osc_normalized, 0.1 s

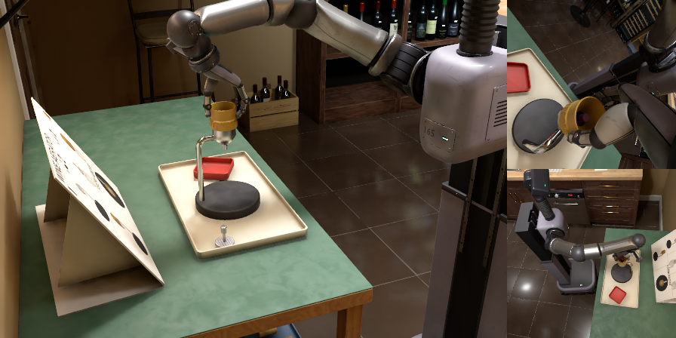R 481 -277 231, 13 -1 -99, -99 9 -13, 52, tips 14 8 105, 17 73 105, 3 73 105, -10 65 102. Base. Camera 978 755 666, -43 -78 -45, -87 49 -3

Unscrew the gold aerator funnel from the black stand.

[-0.006, 0.004, 0.002, -0.001, -0.002, -0.119, -0.38, 0.001, -0.010, 0.000, 0.001, 0.011, 0.001, 0.001, 0.010, 0.000, 0.001, 0.010, 0.002, 0.000, 0.000, 0.000]
